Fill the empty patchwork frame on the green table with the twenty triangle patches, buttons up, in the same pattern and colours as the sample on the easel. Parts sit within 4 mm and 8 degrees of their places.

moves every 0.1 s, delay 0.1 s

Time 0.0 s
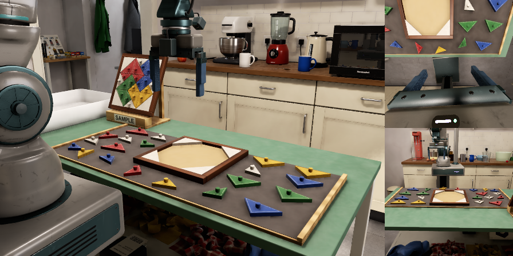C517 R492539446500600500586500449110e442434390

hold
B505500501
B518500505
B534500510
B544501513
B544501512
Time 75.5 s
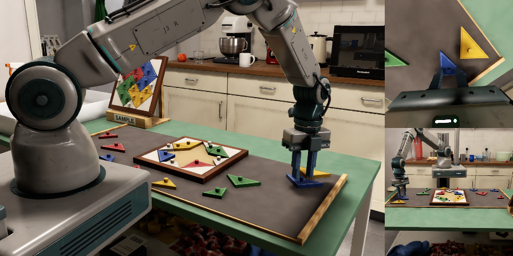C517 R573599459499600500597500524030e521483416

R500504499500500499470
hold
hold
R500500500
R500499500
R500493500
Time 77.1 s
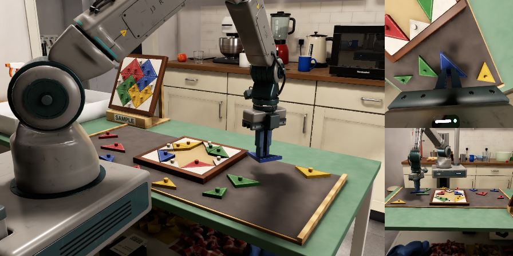C517 R546588475500600500588499547010e508468424

R448500533499486501500
R447500534500485500500e485495521
R447500534500485500500
R448500533500486500500
R448500533500487500500
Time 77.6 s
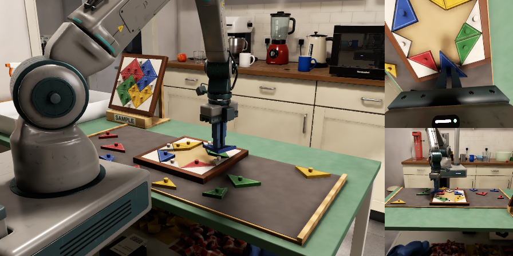C517 R517588492500600500573500569010e498464435

R451500532500487500500
R455502529500488501500
R464505523500490501500
R474506517501493500500
R484507510501495500500
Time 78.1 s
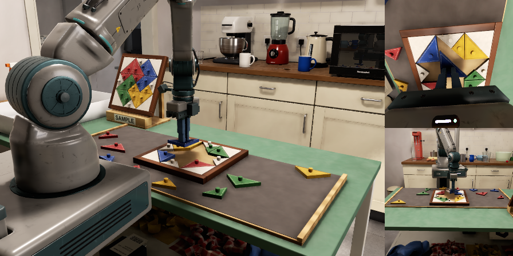C517 R492589506500600500556500583010e489465447

R491507505
R496506503
R499503501500500500500
hold
hold
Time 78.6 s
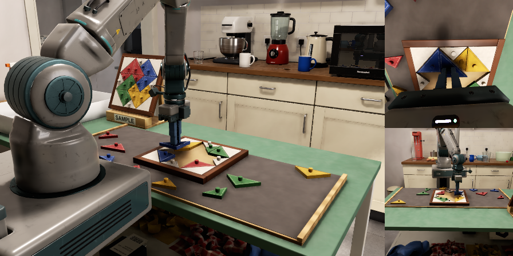C517 R486592509500600500552500586010e488467451

hold
hold
R500504499
R500507499
R500510499
R500510500
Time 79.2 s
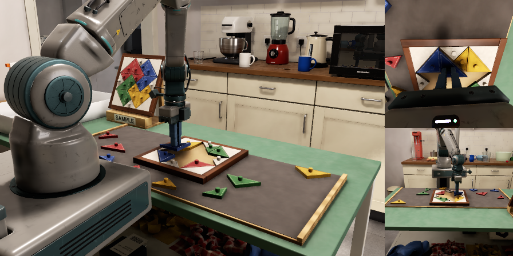C517 R487594509500600500552500586010e488468451

R498509501
R496506501
R497503500
R499502500500500500514
hold
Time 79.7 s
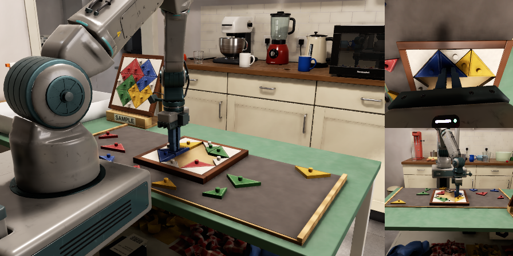C517 R485598509500600500552500586010e488470454

hold
hold
R500498500
R500493500
R501487499
R507484496
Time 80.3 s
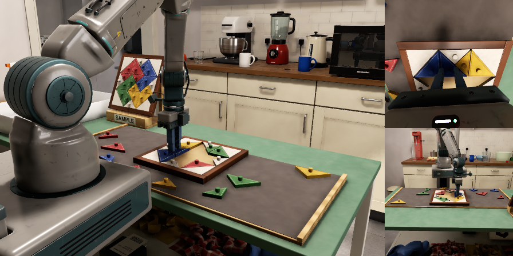C517 R485597509500600500552500586024e488470453

R516485493
R530489488
R543492483500500500506
R554495478
R559498475
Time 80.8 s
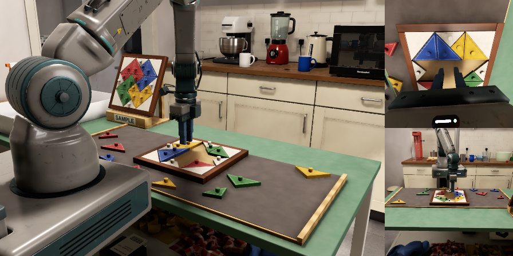C517 R498590505500600500552500586026e493466445

R562499474
R562500474
R562500474
R562500475e525517476
R563500475e525520477
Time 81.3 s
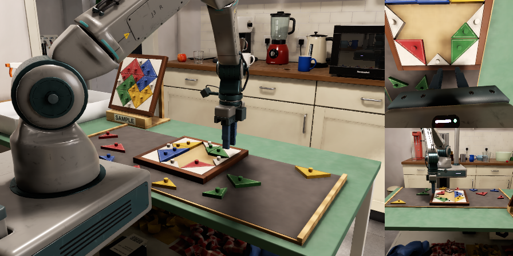C517 R531589493500600500552500586030e507471432

R563501474e523521479
R562502475e522524483
R561504475e521528486
R556506477e519529489
R548508480e517529493
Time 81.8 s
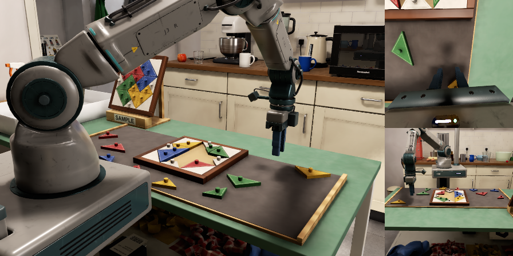C517 R565590480500600500552500586030e520484422

R536508486e513525497
R525507490
R514504495
R506502498
R502500500
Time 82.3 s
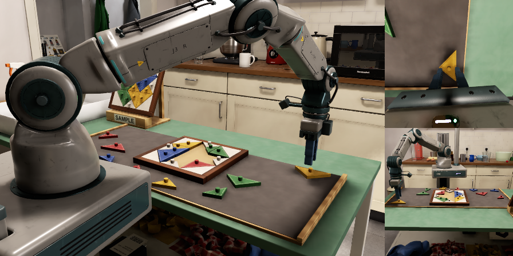C517 R583594474500600501552500585030e526495419

hold
hold
R501506500499500500500
R501512499
R501515499
R501513499
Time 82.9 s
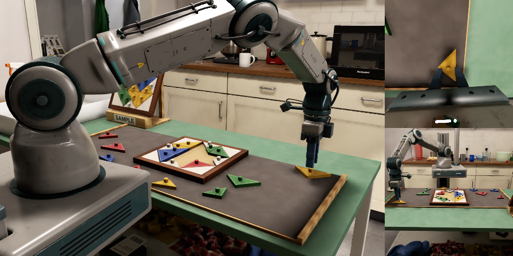C517 R584596474500600500552500586030e526497420

R501508500
R500504500500500500470
hold
hold
hold
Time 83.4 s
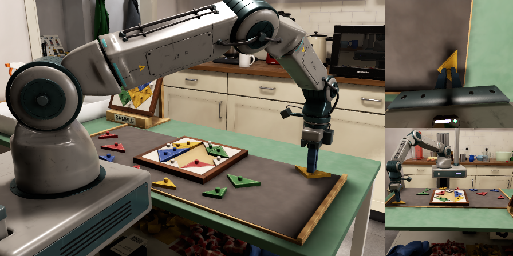C517 R584600473500600500552500585010e527500421

hold
R500494500
R499486501
R493479504500502500500
R485476509500505500500
R473479516500508500500
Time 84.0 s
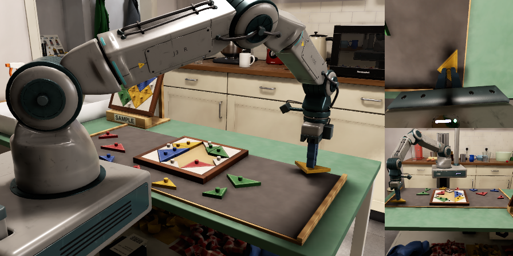C517 R583595474500600500553500585010e526496420

R462484523500511500500
R452490529500514500500
R447494532500516500500
R444498533500517500500
R444499534500517501500e479483524
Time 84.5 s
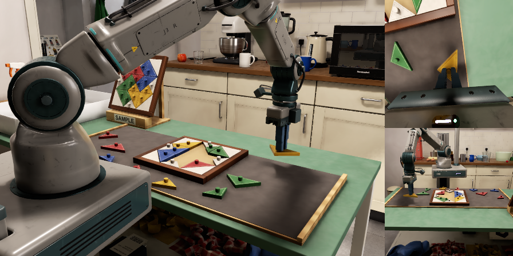C517 R562588486501600500570500571010e516481427

R444500534500516501500e478486525
R445500534500517500500e476487527
R444500534500517500500
R445500533500516500500
R448501531500515500500
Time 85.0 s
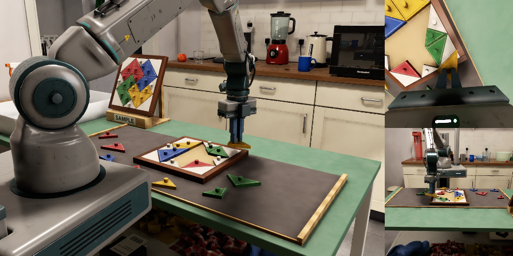C517 R531588503500600500589500546010e503473441

R453502529500514500500
R462504524500512500500
R472506517500509500500
R482507510501505500500
R490507506501503500500
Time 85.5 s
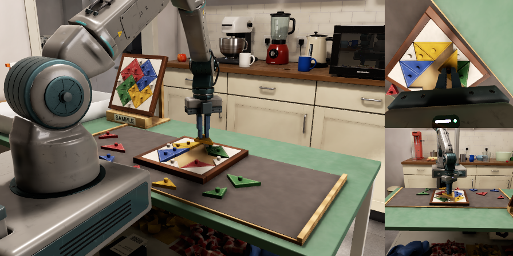C517 R508590516500600499597500524010e490472453

R496505502
R499503500
hold
hold
hold
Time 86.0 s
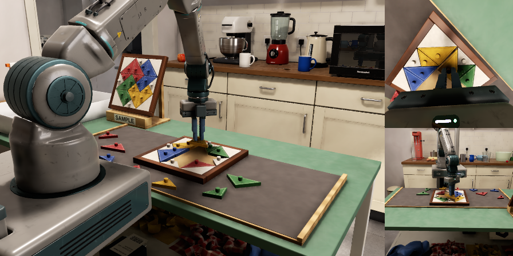C517 R505592517500600500598500521010e489472455

R501505499
R501511497500499500500
R501513498
R500511500
R500508502
R501506503
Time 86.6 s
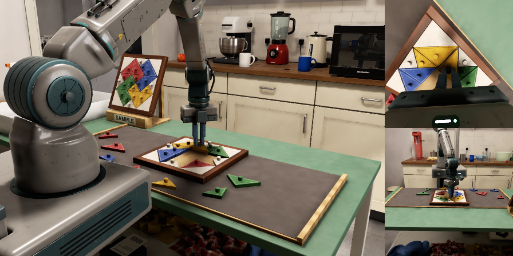C517 R505597516500600500597500522010e490475456

R501504503
R500502502500500500515
R500502502500500500514
hold
hold
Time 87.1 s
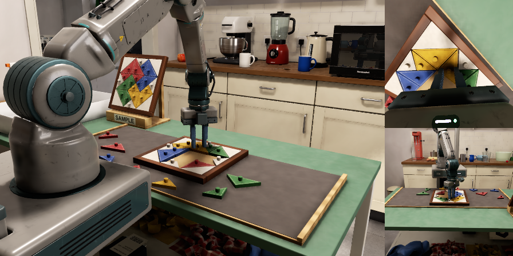C517 R505599518500600500597500523024e491477457

R501499500
R500493500
R499486499
R493484494500501500500
R486486488500502500500
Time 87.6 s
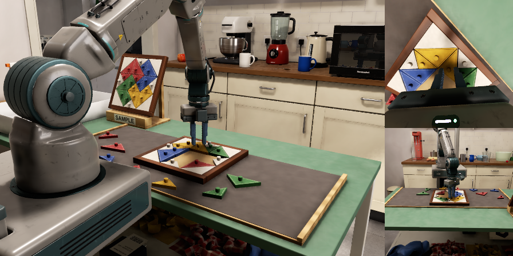C517 R505595517500600500597500522024e490475456

R474489479500502500500
R464492471500503500506
R455494464500504500500
R449497459500505500500
R447500457500505500500
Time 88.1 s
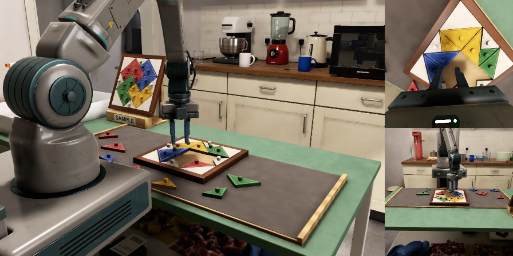C517 R487590502500600500599500517030e481462451

R448503457499504500500
R453505461499504500500
R458507467500504501500
R468507475
R479506482499502500500
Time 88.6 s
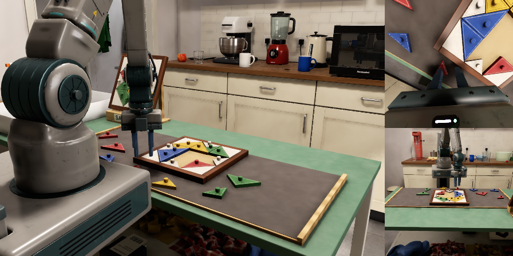C517 R463593481500600500600500509030e464452448

R488504490499501500500
hold
R499500499
hold
hold
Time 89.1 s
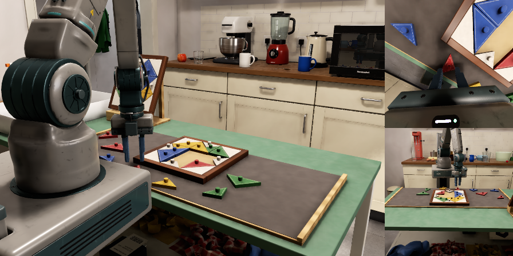C517 R459594477500600500600500508030e459452449

hold
R501506499
R501511499
R500513499
R500512500
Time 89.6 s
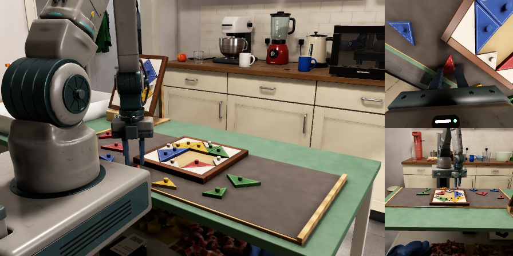C517 R459597477500600499600500508030e460453451

R500509500
R501504500501500500470
hold
R500500499500500500500
hold
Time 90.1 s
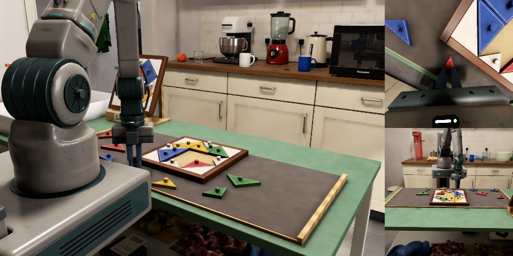C517 R459600477500600500600500508010e459456454

R500499500
R500493500
R501486500500499500500
R507481501500495500500
R515479503500489500500
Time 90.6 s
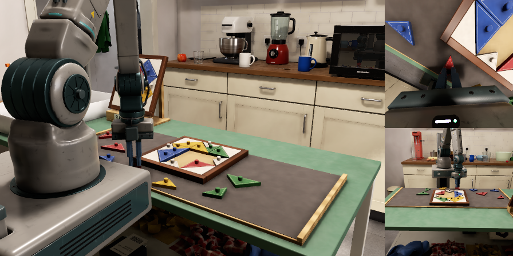C517 R459596477500600500600500510010e459454452

R527481505500479500500
R537486507499470500500
R547491509499463501500
R553495510500459501500
R555498510500457500500
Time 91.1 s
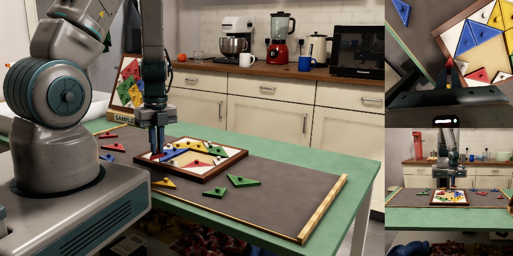C517 R478588481500600499582501557010e475452440

R554500510500456500500e546520480
R551502510500458500500
R548503509501462500500
R538505507501470500500
R527507505500478500500
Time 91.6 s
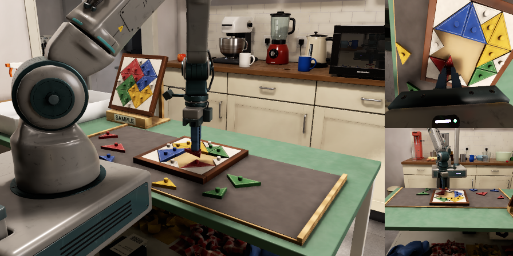C517 R505589487499600500522500598010e498462431

R517508504500486500500
R509507502500492499500
R504505501500496499500
R501503500
hold
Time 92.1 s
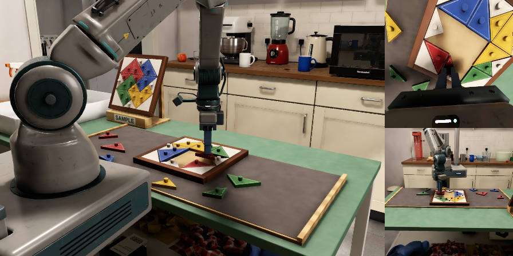C517 R512592489500600499503501600010e505468430

hold
hold
R500504501
R500508501501499500500
R500510501
R500510500
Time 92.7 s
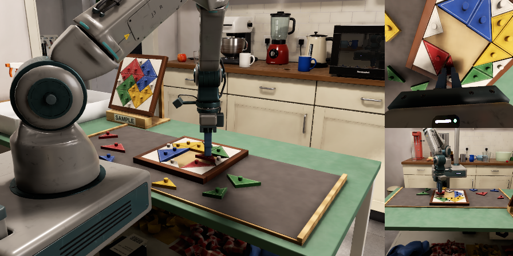C517 R512594489500600500502500600010e506469431

R501509498
R502506497
R502503497
R501502498499500500514
R501502499499500500500
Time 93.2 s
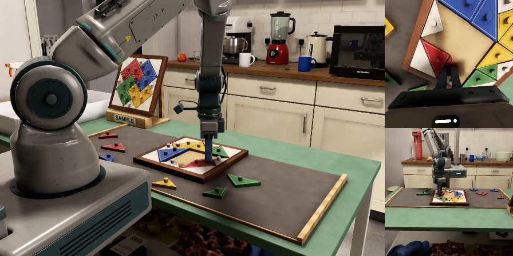C517 R512598489500600501502499600010e507471432

R500501500
hold
R500499500
R500493500
R501486499
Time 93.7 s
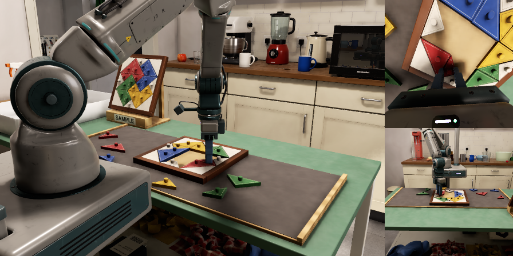C517 R512598488500600500502500600024e507472432

R505484492
R510486483
R518491469
R526495458500500500506
R530501453
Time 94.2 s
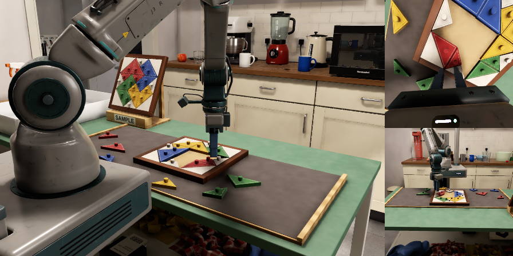C517 R517591481500600500502500600024e507467424

R529505455
R522507463
R515506474
R509504486
R504502494
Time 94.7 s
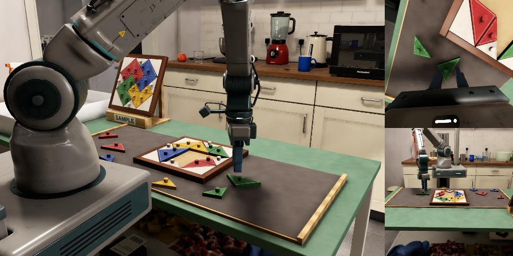C517 R531593461500600500502500600030e511466409

hold
hold
hold
R502505499
R504511499
R503514499
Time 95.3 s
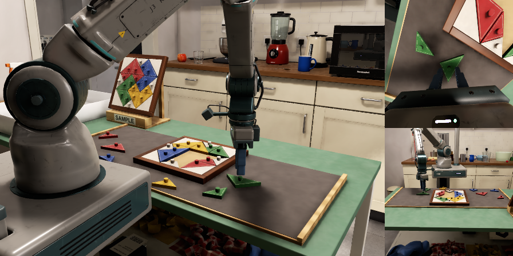C517 R532595459500600500502500600030e511467409

R501512500e508510501
R500508500e506507499
R500504500500500500470e503504500
Re500501501
hold
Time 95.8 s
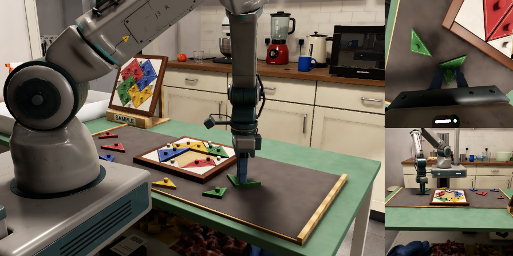C517 R533600459500600500502500600016e515471409

hold
R500499500
R500494500
R500487500500501500500
R498480503500506500500
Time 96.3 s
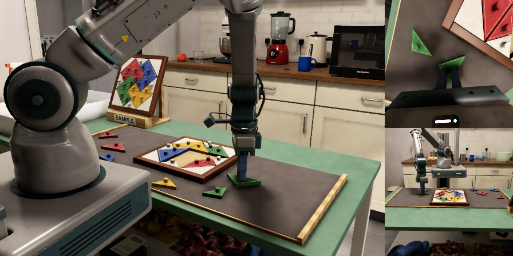C517 R533598459500600500502500600010e514470409

R496477508500514501500
R494480514500524500500
R492485520500533500500
R489491525500542500500
R488495528500547500500
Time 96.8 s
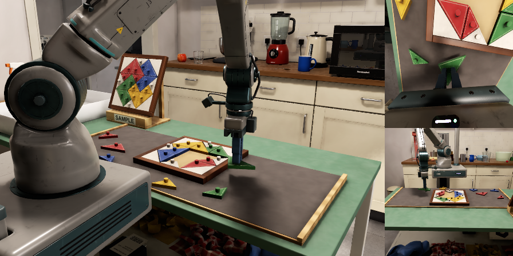C517 R530589466500600500542500591010e508463412

R488497529500549500500
R488498529500550500500
R488500529500551499500
R487500529500550499500
R487499529500550500500
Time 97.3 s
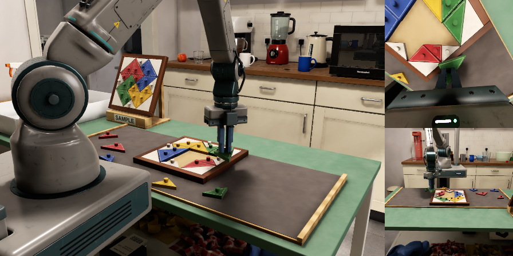C517 R522588481500600500598500521010e498461429

R488499528500550500500
R489501527500547500500
R489502525500543500500
R491504520500535499500
R494507514500525499500
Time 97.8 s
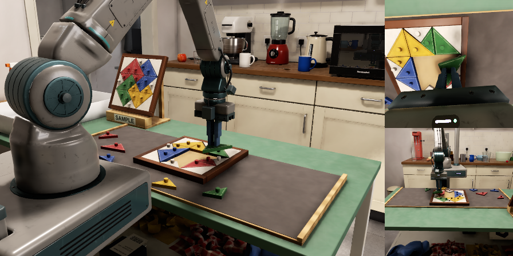C517 R516588495500600500580500440010e488462444

R496508509501516500500
R498507505501509500500
R499505502500504500500
hold
R500501500
